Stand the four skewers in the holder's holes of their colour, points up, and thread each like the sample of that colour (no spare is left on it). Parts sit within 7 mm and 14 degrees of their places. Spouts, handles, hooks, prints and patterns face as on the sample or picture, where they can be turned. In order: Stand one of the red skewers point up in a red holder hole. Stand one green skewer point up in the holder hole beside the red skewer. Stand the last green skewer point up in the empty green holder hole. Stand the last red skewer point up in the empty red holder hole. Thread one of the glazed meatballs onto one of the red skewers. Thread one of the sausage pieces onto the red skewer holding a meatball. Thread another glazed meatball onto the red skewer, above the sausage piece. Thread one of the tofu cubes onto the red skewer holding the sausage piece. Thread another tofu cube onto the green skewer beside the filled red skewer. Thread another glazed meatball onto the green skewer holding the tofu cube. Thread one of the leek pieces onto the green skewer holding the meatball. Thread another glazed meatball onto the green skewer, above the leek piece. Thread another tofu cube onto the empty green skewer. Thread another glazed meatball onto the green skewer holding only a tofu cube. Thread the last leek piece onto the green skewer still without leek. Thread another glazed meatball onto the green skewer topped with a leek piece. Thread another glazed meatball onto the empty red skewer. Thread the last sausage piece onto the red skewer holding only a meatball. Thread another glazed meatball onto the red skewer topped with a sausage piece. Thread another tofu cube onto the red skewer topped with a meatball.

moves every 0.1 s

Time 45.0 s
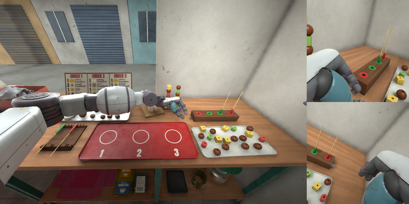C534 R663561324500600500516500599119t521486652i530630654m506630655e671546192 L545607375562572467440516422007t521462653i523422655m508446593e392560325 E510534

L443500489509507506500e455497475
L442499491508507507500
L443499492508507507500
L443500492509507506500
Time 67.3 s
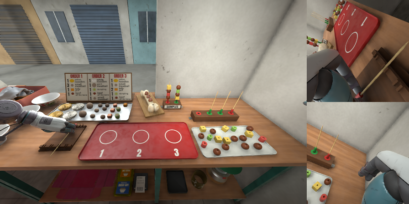C534 R663561324500600500516500599119t521486652i530630654m506630655e671546192 L377620350499591542400500496001t521458653i524427655m509445593e327541225 E510534

Lt500499500i500501500
Lt500496499i500503499m500500499
Lt501491498i501506498m500501496
Lt501493498i501505498
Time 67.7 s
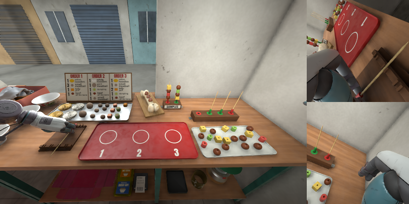C534 R663561324500600500516500599119t521486652i530630654m506630655e671546192 L377620350499591542400500496000t521457653i524429655m509446592e327541225 E510534

Lt501495499i501504499m500500496
Lt500496499m500500496
Lm500500496
Lm500500497
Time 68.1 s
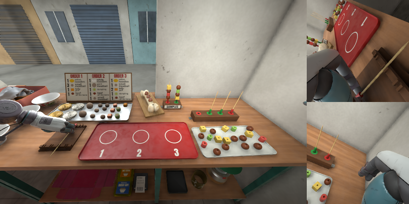C534 R663561324500600500516500599119t521486652i530630654m506630655e671546192 L377620350499591542400500496000t521457653i524429655m509446586e327541225 E510534

hold
L500499500
L500494500
L503488501499500500500e500502500
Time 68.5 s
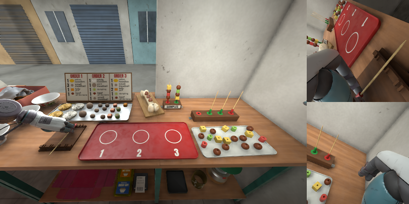C534 R663561324500600500516501599119t521486652i530630654m506630655e671546192 L377619350499591542400500496000t521457653i525428655m509446585e327541224 E510534

L509481501498499499500e500502501
L520481502496497497500e500502505
L534483504494495495500e501501513
L545490505492493494500
